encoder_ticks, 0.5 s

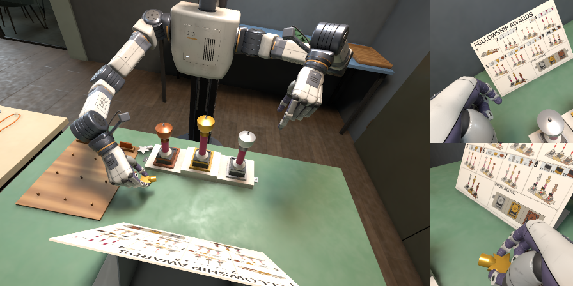R joints 61 20 -47 57 84 -61 3, 697 -55 849, -26 52 -81, 90 44 0, 11, tips 15 29 124, 16 66 125, 7 44 66, -9 40 59, -21 40 54. L joints 99 67 -73 100 89 -75 36, 569 312 1090, 0 -24 -97, -100 5 -1, 44, tips 15 -6 124, 15 -88 126, 6 -44 74, -10 -40 66, -21 -39 59. Torso joints 614. Base. Camera 1067 156 1417, -72 -2 -69, -14 98 12
2738,2272,1511,2692,2999,1351,2079,11,15,29,124,16,66,125,7,44,66,-9,40,59,-21,40,54,3172,2814,1214,3188,3057,1195,2456,44,15,-6,124,15,-88,126,6,-44,74,-10,-40,66,-21,-39,59,614,0,0,2048

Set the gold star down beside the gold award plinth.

2913,2286,1422,2833,2830,1215,2261,0,16,40,121,17,55,123,7,45,64,-10,42,57,-21,41,52,3172,2836,1218,3185,3058,1187,2469,44,15,-6,124,15,-88,126,6,-44,74,-10,-40,66,-21,-39,59,615,0,0,2048
